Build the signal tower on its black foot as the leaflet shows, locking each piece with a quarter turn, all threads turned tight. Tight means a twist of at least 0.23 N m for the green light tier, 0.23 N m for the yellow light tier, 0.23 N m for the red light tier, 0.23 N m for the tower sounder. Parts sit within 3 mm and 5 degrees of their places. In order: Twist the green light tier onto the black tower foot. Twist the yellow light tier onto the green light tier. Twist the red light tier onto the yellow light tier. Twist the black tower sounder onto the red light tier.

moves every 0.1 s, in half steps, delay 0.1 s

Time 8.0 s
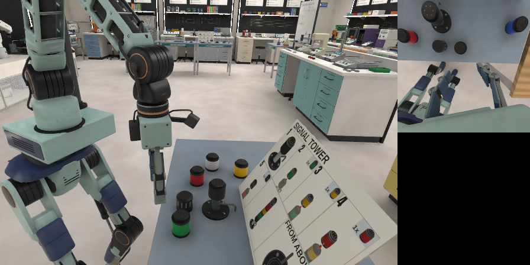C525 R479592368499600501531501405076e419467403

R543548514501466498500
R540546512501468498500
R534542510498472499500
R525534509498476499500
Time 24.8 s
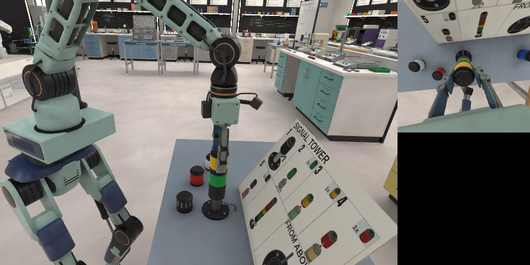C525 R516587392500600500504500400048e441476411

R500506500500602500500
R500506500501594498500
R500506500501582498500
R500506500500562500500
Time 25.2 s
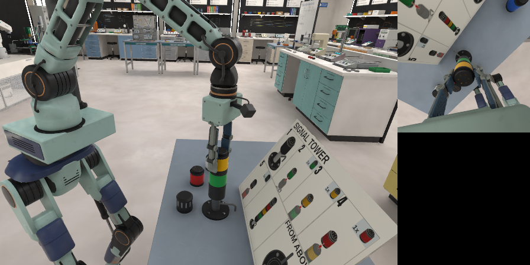C525 R516587392500600500434500425048e443476416

R501506498500544500500
R501506498501532498500
R501506498501524498500
R500506500500516500500
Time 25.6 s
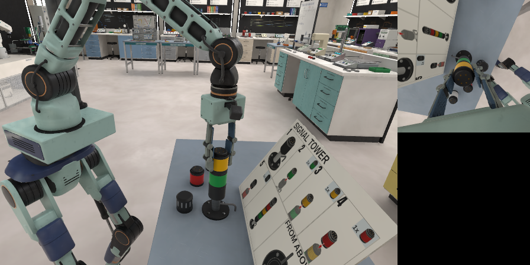C525 R516587392500600500412500452048e444476419

R500506500500510500500
R500500500500500500500
hold
hold
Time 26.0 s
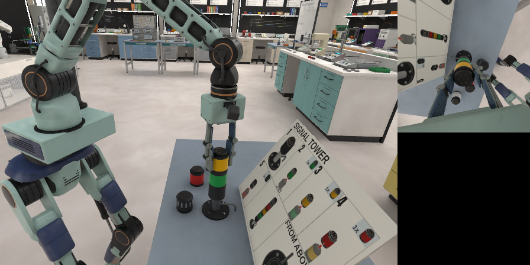C525 R516587392500600499410500456048e444476419

hold
hold
R500500500500500500527
hold
hold
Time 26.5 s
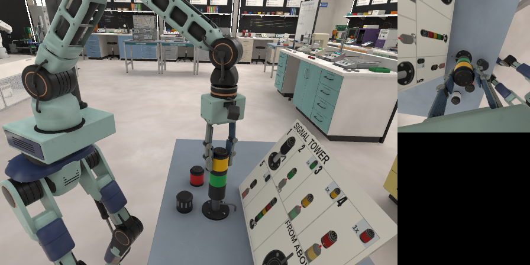C525 R516587392500600499410500456050e444476419

hold
hold
hold
hold
R499484502500494500500
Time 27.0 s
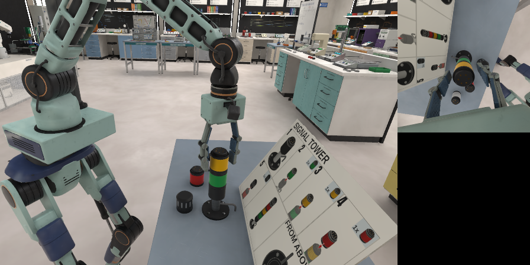C525 R516587392500600499410500456076e444476419

R498468506500484500500
R490464527500476500500
R479472551500470500500
R474496566500466500500
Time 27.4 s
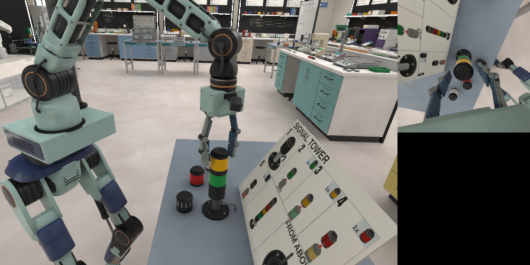C525 R515582395500600499416500446076e441474420

R471524567502464501500
R473546564501464503500
R475552560500466500500
R478554557500466500500
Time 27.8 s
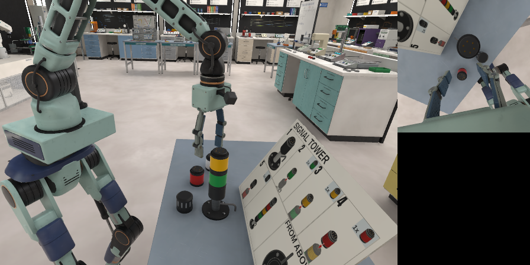C525 R509586409500600499433499426076e436470424

R478558557502466501500
R479560551502468501500
R483556541500470500500
R488546530500476500500
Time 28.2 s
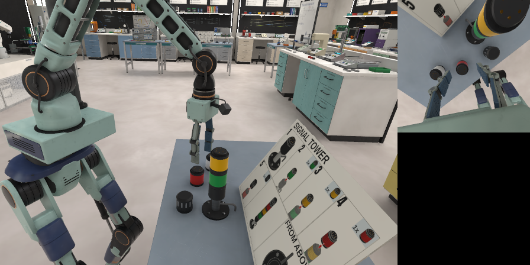C525 R505599421500600500454500411076e439471426

R490536522502482501500
R495522511501488498500
R498512503
R500506500500498500500
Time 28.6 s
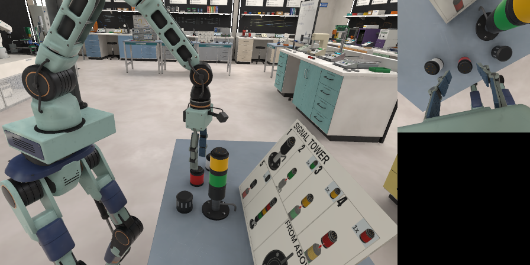C525 R503607426500600500468500405076e442474427

hold
hold
hold
R497522498
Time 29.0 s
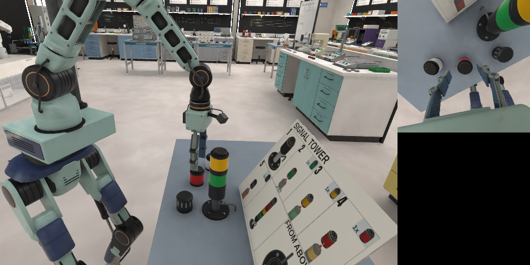C525 R503608426500600500469500405076e442474427

R494548494
R496564495
R497564498501502498490
R498552499
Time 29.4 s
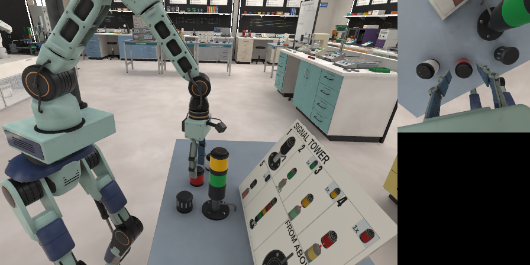C525 R502616425500600500469500405076e447478426

R498536499500500500500
R500518500
hold
hold
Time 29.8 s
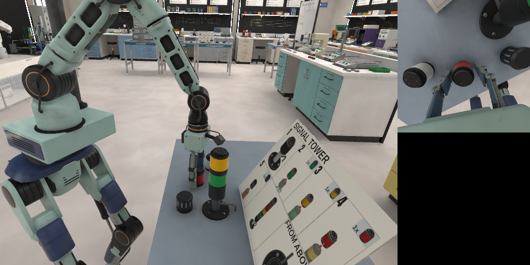C525 R502625425500600500468500405066e452483425

R500500500500500500472
R500500500
hold
hold
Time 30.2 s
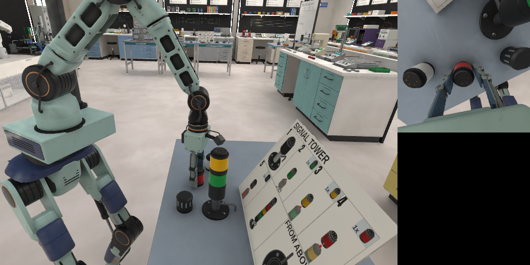C525 R502625425500600500468500405049e452483425

hold
hold
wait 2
R500478500500494500500
R500454500500488500500
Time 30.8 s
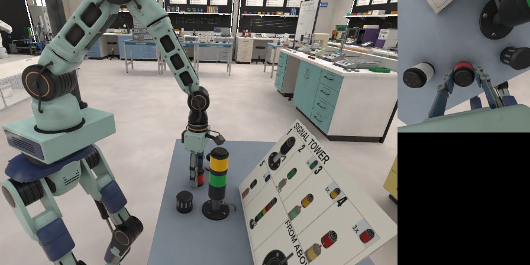C525 R502625425500600500468500405049e452483425

R502428497500482500500
R503410495500476500500
R504402493500474500500
R506404490500476500500
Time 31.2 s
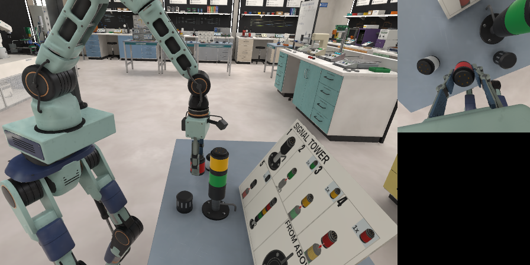C525 R502610425501600500482500402049e443475424

R510404485501476503500
R512404482501474503500
R516404475500472500500
R517408470500474500500
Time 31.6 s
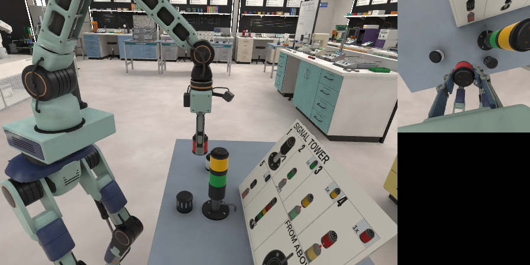C525 R504589422500600500501500400049e432468423

R521414464499476502500
R528420456499474502500
R533424445500474500500
R536438437500474500500
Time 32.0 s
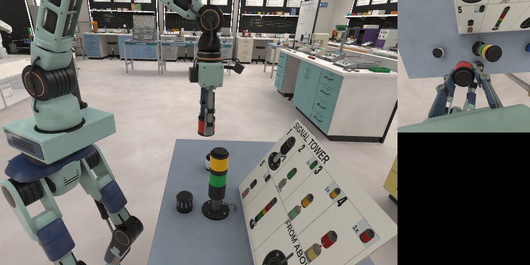C525 R508569414500600500521500402049e428466421

R538458434500476500500
R538478434500480500500
R532498442498482499500
R523510460498486499500
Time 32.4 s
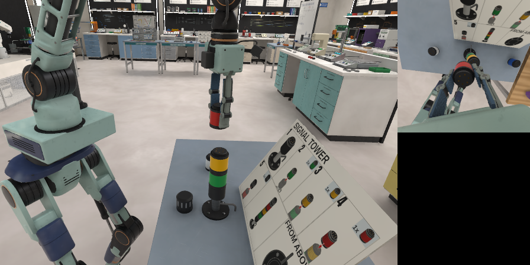C525 R516558399499600501539501408049e432469415

R514512478498492499500
R505510492
hold
hold
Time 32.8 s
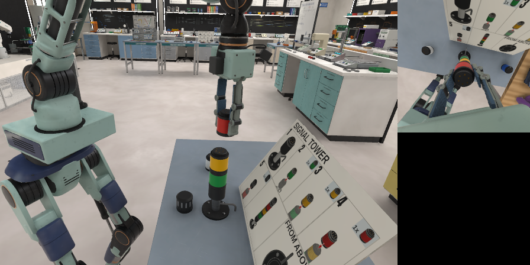C525 R520560394500600500545500411049e436472412

R502500501
hold
hold
hold
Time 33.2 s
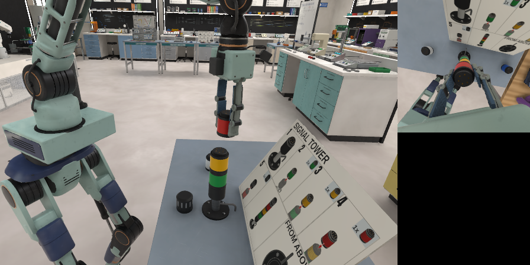C525 R520561394500600500545500411049e436472412

R492512497
R487526494
R484534492
R485536493
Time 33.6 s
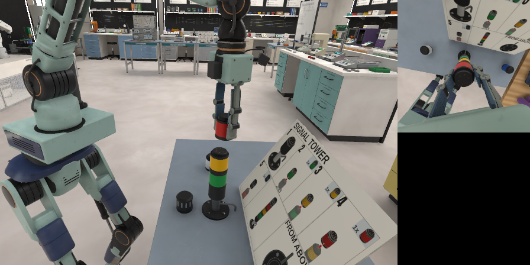C525 R518564393500600500545500411049e436472412

R491536496
R497532498
R500522500
R500516500
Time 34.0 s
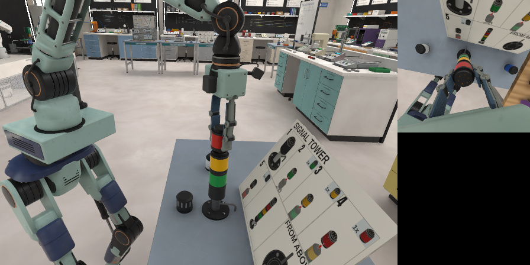C525 R516571392500600500545500411049e436473411

R500512500
R500510500
hold
hold
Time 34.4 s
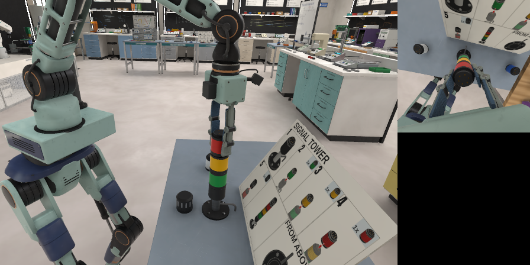C525 R516574392500600500545500411049e437473410

R502506501500532500500
R502506501500568500500
R502506501500588500500
R500506500500598500500
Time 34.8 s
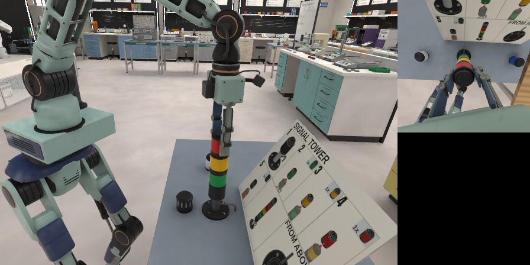C525 R516574392500600500521500402049e437473412

R500506500500604500500
R500506500500606500500
R500506500500596500500
R500506500500580500500
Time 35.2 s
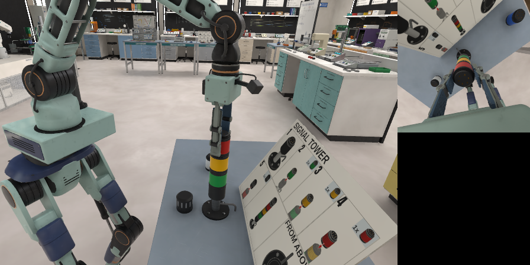C525 R516574392500600500447500415049e438473416

R500506500500562500500
R500506500500546500500
R500504500500532500500
R500504500500522500500
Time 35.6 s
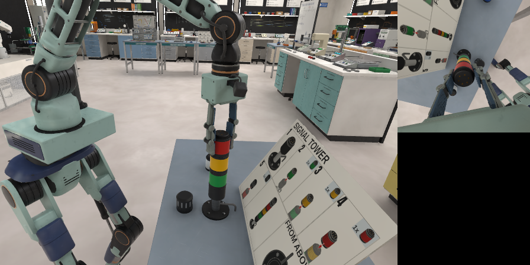C525 R516574392500600500415500448049e439473419

R500504500500516500500
R500504500500510500500
R500500500500500500500
hold
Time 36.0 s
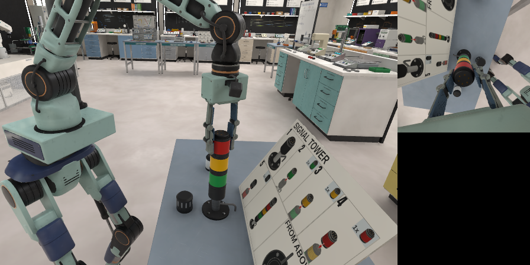C525 R516574392500600500410500456049e439473420

hold
hold
hold
R500500500500500500527
hold
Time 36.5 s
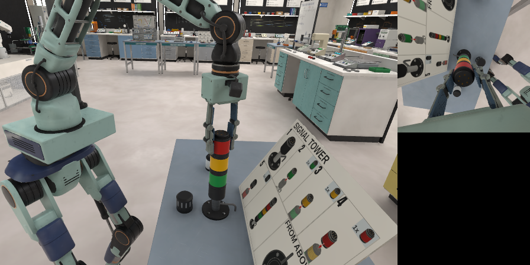C525 R516574392500600500410500456049e439473420

hold
hold
hold
hold
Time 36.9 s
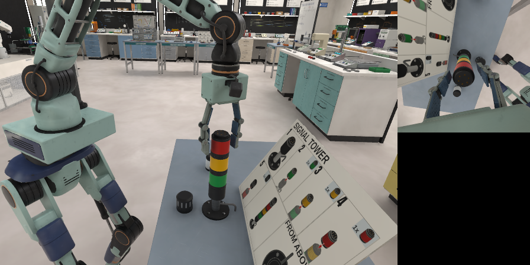C525 R516574392500600500410500456076e439473420

hold
R498488503500494500500
R492472509500486500500
R475470524500476500500
R456478543500468500500
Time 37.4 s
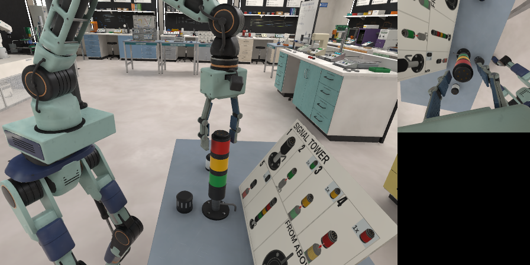C525 R515571394500600500414500449076e438472420

R445502548500464500500
R445528538500464500500
R452552524501464503500
R457566511501462503500
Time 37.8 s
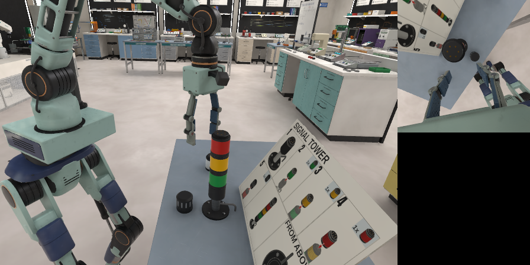C525 R503573403501600500431500428076e428465423

R464574496500464500500
R473576487500464500500
R479576481500464500500
R485576476500464500500
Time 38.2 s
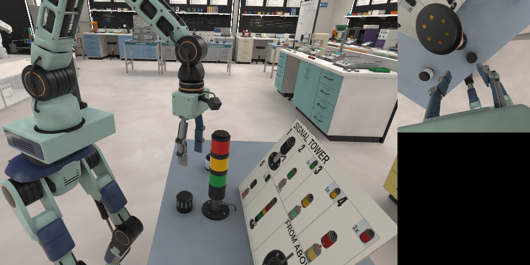C525 R496590402500600500454500411076e429466421

R487572475500466500500
R489568476500468500500
R493554481500474500500
R495540485500480500500
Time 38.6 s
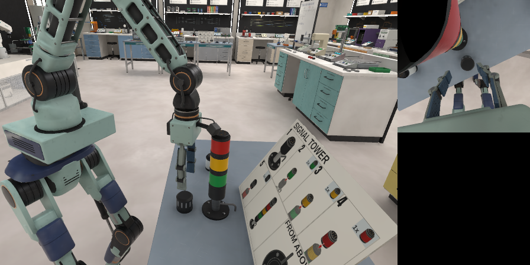C525 R494605396500600500477500403076e435471415

R498524492500488500500
R499514494
R501506498498498499500
R500502500
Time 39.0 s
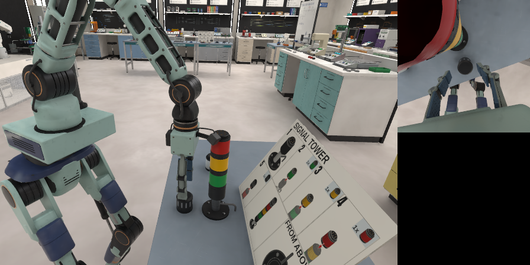C525 R493610395500600500485500401076e438474411

hold
hold
R497518498
R496540495
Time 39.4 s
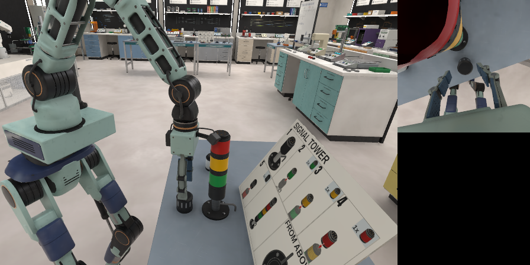C525 R493610395500600500486500401076e438474412

R496552495
R498552496500500500490
R498544499
R500530500
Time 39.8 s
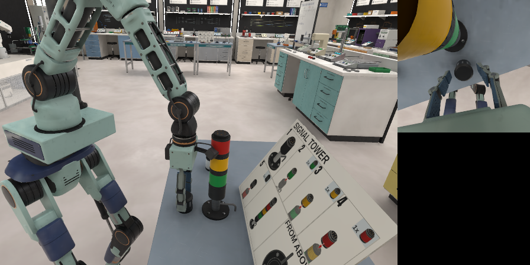C525 R493622394500600500486500401073e444479409

R500514500
hold
hold
R500500500500502500472
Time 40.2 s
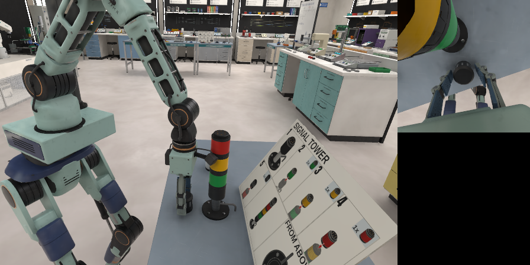C525 R493625394500600500486500401066e446482408

hold
hold
hold
hold
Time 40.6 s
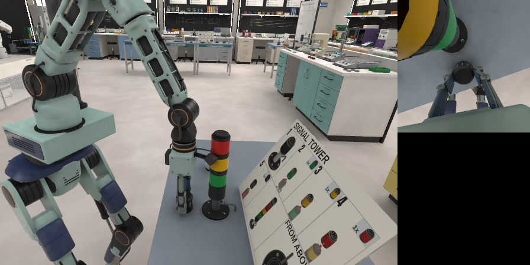C525 R493625394500600500485500401049e446482408

hold
hold
hold
R500478500500496500500
R500454500500490500500
